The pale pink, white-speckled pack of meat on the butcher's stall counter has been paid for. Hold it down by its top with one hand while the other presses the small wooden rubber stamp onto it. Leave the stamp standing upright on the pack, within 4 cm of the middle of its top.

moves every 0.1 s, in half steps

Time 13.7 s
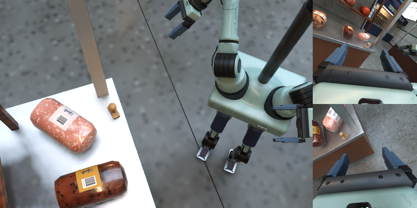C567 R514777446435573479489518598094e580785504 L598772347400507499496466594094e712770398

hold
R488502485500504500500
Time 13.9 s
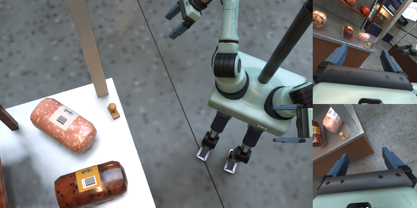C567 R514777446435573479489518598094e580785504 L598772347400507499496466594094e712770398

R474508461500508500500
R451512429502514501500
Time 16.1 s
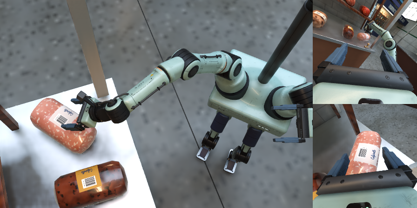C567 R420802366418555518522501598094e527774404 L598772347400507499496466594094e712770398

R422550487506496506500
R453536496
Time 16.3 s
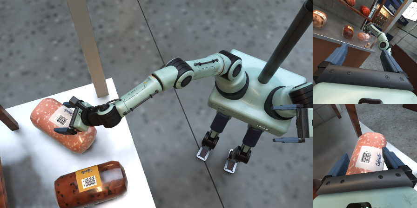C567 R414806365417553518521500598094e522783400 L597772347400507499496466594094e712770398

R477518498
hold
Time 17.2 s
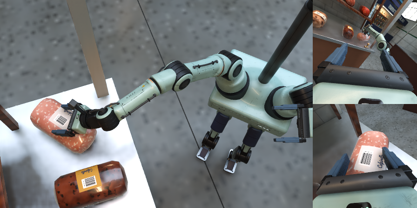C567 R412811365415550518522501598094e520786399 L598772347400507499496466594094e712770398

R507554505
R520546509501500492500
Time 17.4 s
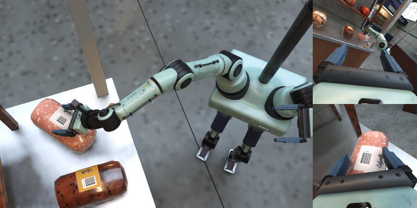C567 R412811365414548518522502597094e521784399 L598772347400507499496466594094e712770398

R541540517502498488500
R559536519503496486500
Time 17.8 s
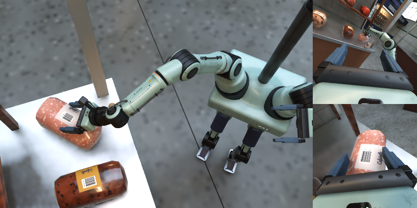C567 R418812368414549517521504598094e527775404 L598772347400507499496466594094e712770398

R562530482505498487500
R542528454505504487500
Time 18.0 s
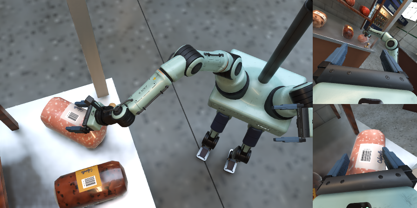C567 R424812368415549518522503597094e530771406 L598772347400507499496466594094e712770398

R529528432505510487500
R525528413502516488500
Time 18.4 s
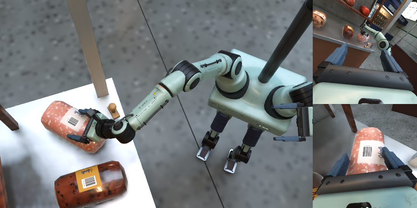C567 R427812361418550530533498594094e528781395 L598772348400507499496467594094e712770398

R532528412490514492500
R548528439492508493500
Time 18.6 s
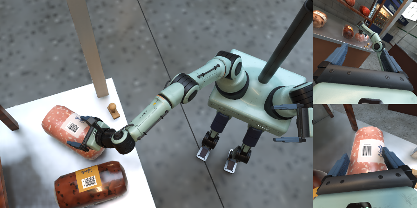C567 R429812354421550535539498592094e527789388 L598772347400507498496467594094e712770398

R565528462
R577528481492496493500
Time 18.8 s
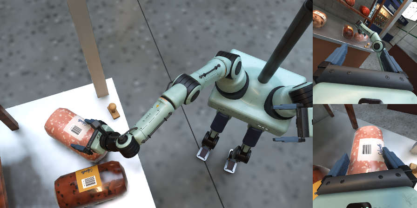C567 R434812351421550534539499592094e529788386 L598772347400507499496466594094e712770398

R579528499493490491500
R579528510495486490500
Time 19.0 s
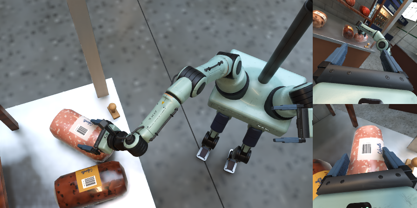C567 R440812351420551531536500593094e533780390 L598772347400507499496466594094e712770398

R579528518495484490500
R575528521497484490500
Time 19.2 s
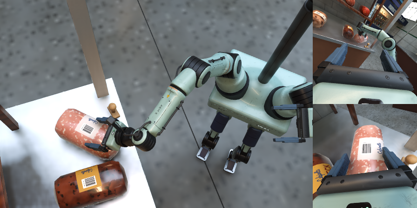C567 R445812353418551527531501595094e536772396 L598772347400507499496466594094e712770398

R567528520498486489500
R556526516500490489500
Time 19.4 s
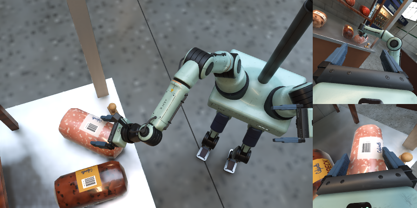C567 R448812354417551523528502596094e539767401 L597772347400507499496466594094e712770398

R543524511
R531524507
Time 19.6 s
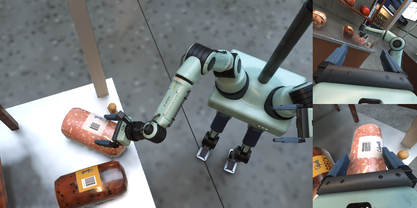C567 R452812356417551521526503596094e540765404 L598772347400507499496466594094e712770398

hold
hold
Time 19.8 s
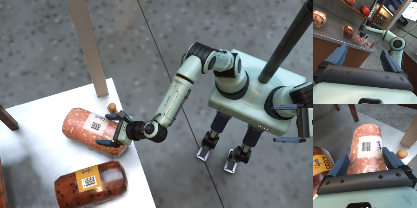C567 R452812356417551521526503596094e540765405 L598772347400507499496466594094e712770398

hold
R504492501504498495500 L470506502499500497460
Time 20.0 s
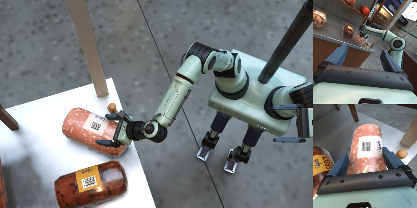C567 R452812356417552521526503596094e540764405 L598772347400507499496466594094e712770398

R499462502505496498500 L437512505495502496460
R502438511506492496500 L398518506492502493460
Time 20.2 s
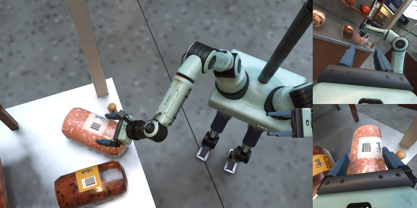C567 R452809356417552521525501597094e540764405 L591773347400509499496468595042e710768395

R508428526503486492500 L376520506491502495460
R517446542501480485500 L365524509490500492460
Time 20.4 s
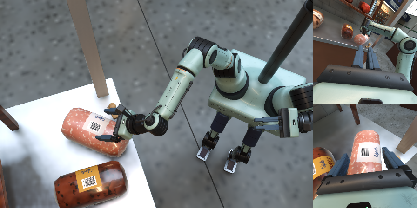C567 R453804357417553519522500597094e541762409 L583774348401510500497470595013e704764389

R523462555502476484500 L361526509490498492486
R526480565502474484500 L361526509490496492500
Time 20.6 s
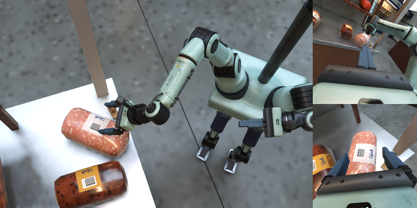C567 R455800362419557513515499599094e542759417 L571776348401513499496473596000e696760382

R528494570502474484500 L361528507491496495500
R527506572502474482500 L362528505491496495500
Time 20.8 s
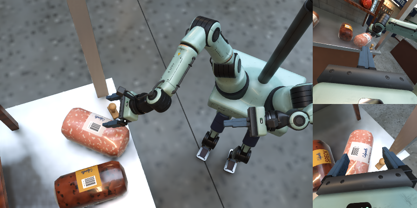C567 R458799369421561505505498600094e544756427 L555779350401515498494476597000e685756378

R525516571502474482500 L361528503491494495500
R520530569502474482500 L361528503489494494500
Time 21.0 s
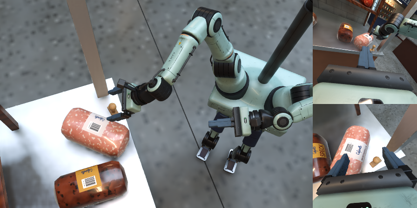C567 R460800376425566499497497600094e545755436 L543782350402517496492479597000e673753375

R515542563500476483500 L361528503491492495500
R505554551500476483500 L365528502491492495500
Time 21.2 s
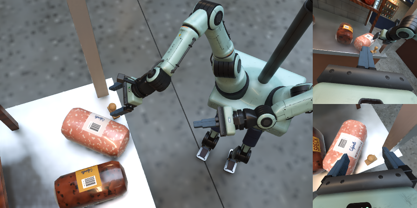C567 R461804381428569494489497599094e547754443 L531784350402519493490482598000e660752374

R498558535501478485500 L372526502491492497500
R491554520502484490500 L393522502492494497500e388506521
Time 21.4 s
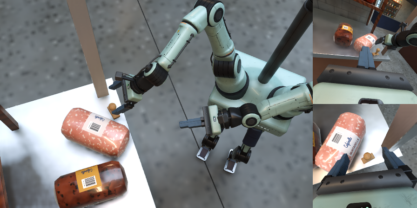C567 R461809384432572489482498598094e548754447 L520787351402520491488485598000e649752375

R488544509 L419516500494496498500
R492526504 L454508498496496499500
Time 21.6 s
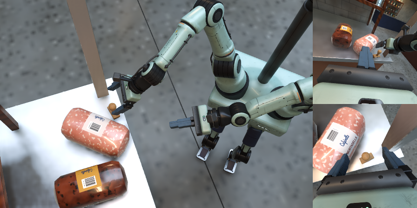C567 R460812385433573488480498598094e548754447 L514788351403521490487486598000e640753377

hold
hold
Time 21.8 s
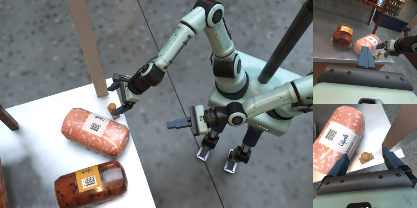C567 R460814385433573488480498598094e548754446 L512789351403521489486487598000e637753378

hold
L500500500
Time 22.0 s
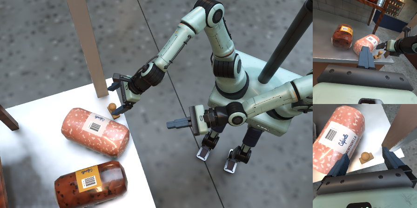C567 R460814385433573488480498598094e548754446 L512788351403521488486487598000e637753378

R498504499500500500466
R494522498498500499500
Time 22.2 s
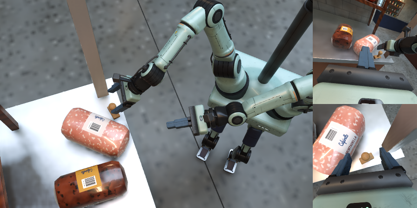C567 R459814385433573488480498598064e547754446 L512788351403521488486487598000e637753378

R487542495498502499500
R479564493496502499500
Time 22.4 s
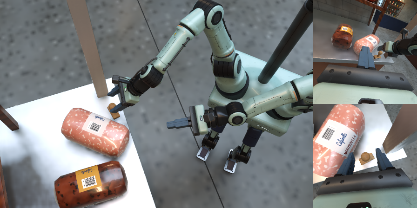C567 R459817385433573488480498598060e547754445 L512788351403521488486487598000e637753378

R474574490496502499500
R474568495
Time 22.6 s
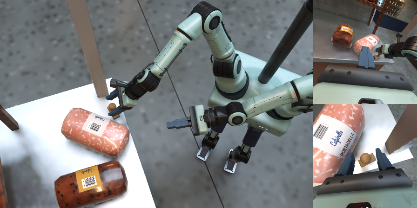C567 R456823384434574488481499598060e545755441 L512788351403521488486487598000e637753378

R479552494
R487532500
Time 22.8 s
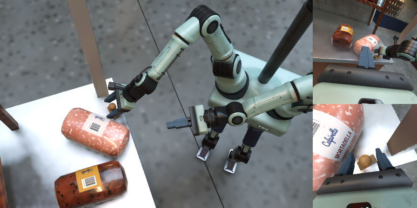C567 R454829383434574487481500598060e544755437 L512788351403521488486487598000e637753378

hold
hold
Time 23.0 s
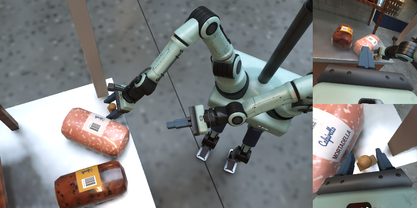C567 R454830383434574487481500598060e543756436 L512788351403521488486487598000e637753378

R500500500
hold
R500500500500500500460
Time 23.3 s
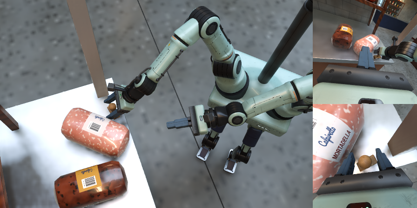C567 R453830383434574487481500598060e543756436 L512788351403521488486487598000e637753378

R500500500500500500460
R500500500500500500460
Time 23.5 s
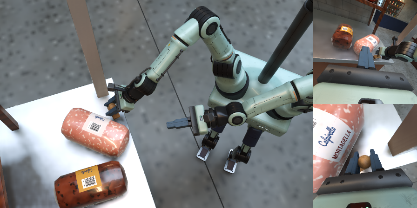C567 R454830383434574487481500598029e543756436 L512788351403521488486487598000e637753378

R500500500500500500470
L498500499
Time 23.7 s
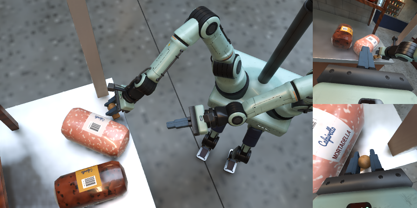C567 R453830383434574487481500598029e543756436 L512788351403521488486487598000e637753378

L484502498
L467506499499500497500
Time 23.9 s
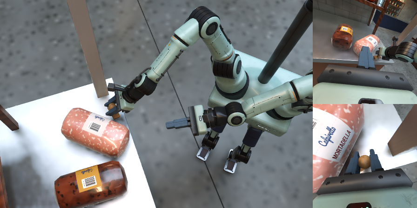C567 R454830383434574487481500598029e543756436 L511788351403521488486487598000e636753378

L447510500497498497500
R500496500 L434510501496498494500
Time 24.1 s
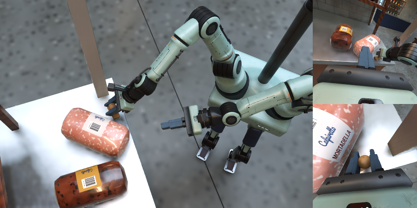C567 R454830383433574487481500598029e543756436 L505790351403522488485488598000e632754378

R500474500 L427512501496496494500
R499444497 L426512499496496494500
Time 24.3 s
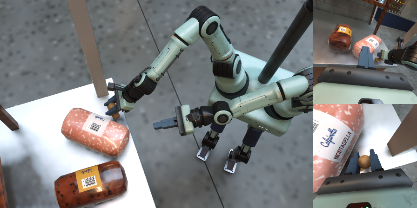C567 R453829383433574487481500598029e543756437 L500790351404523487484490598000e627756378

R498412495500496500500 L428514499496496494500
R497392490500492500500 L428514499495498496500
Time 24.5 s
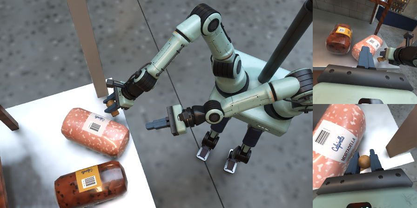C567 R453820383434574487480500598029e544755439 L492792351404525485483492598000e621759378

R495382483500488500500 L429518498493496495500
R492380476500486500500 L427520497496496494500
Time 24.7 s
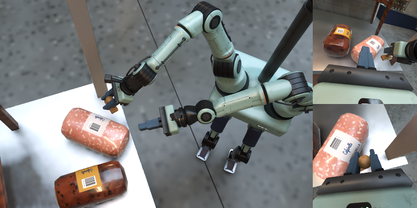C567 R453809381434574484477500597029e545755441 L486793350405526484481494598000e615763377

R485386460500486500500 L429522498496496494500
R475398444500486500500 L429524496496498494500
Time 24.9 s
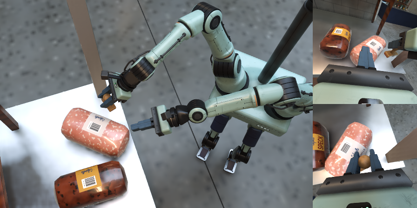C567 R451799378435574481472500596029e545755440 L480795350406528482480495598000e609767375

R464422423500486500500 L432532494496498494500
R454450409499486502500 L434538493496496494500
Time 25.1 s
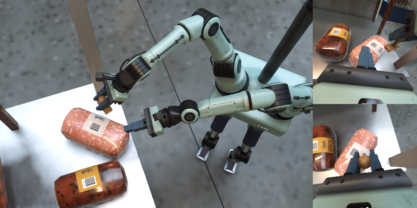C567 R448792371436574479468500595029e543756434 L473798350406530481480497598000e604773372

R447486404499488502500 L441544493495496496500
R448516409499490502500 L448544496495498496500
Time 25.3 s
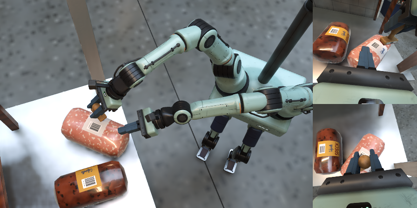C567 R444792362437574476465500594029e540758424 L468802350407531480478499598000e598779372

R460538434 L462540495
R476544460 L474532495
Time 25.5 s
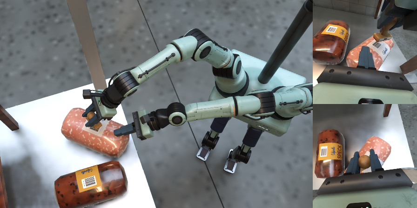C567 R440795357437574475463500593029e537762417 L465806349407532480478500598000e594784372

R491530484 L486520497
R498516495
